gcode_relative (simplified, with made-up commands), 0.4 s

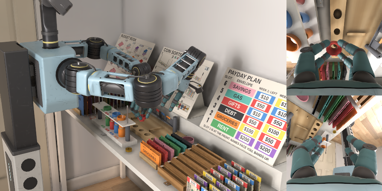R 438 -290 252, -27 33 -90, -77 -64 0, 59, tips 19 -38 131, 19 38 131, -19 38 131, -19 -38 131. L 449 -53 111, 1 -1 -100, 100 0 1, 16, tips 19 15 131, 19 -18 130, -19 -18 131, -19 17 131. Base. Camera -395 -1441 788, 49 80 -34, 85 -52 0

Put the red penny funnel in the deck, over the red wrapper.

T2 G91 G1 X-55.4 Y68.1 Z36.6 A0.0 B0.0 C0.0 S2.0
